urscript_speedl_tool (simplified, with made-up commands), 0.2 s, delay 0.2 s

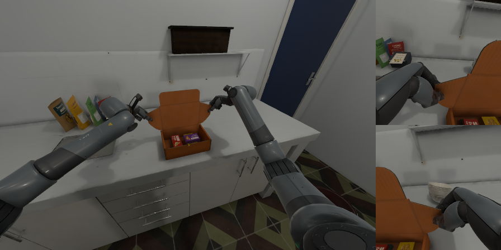R 127 340 662, -66 75 0, -1 -1 100, 0, tips 16 41 123, 24 53 124, 6 55 124, -13 42 57. L -201 343 567, 56 75 35, 53 0 -85, 0, tips 16 -39 123, 24 -51 125, 6 -54 124, -13 -41 58. Base. Head -17 34. Camera 517, 0 56 83, 100 0 0

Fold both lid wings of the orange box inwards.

right: speedl(in_tool([-0.005, -0.059, 0.002, -0.54, -0.02, 0.62]), a=5)
right: rq_move(255)
right: set_thumb([0.000, 0.000, 0.000])
right: set_index([0.000, 0.000, 0.000])
right: set_middle([0.000, 0.000, 0.000])
right: set_ring([0.000, 0.000, 0.000])
left: speedl(in_tool([-0.010, 0.053, 0.001, 0.57, 0.00, -0.64]), a=5)
left: rq_move(255)
left: set_thumb([0.000, 0.000, 0.000])
left: set_index([0.000, 0.000, 0.000])
left: set_middle([0.000, 0.000, 0.000])
left: set_ring([0.000, 0.000, 0.000])
set_base([0.000, 0.000, 0.00])
set_head([0.00, 0.00])
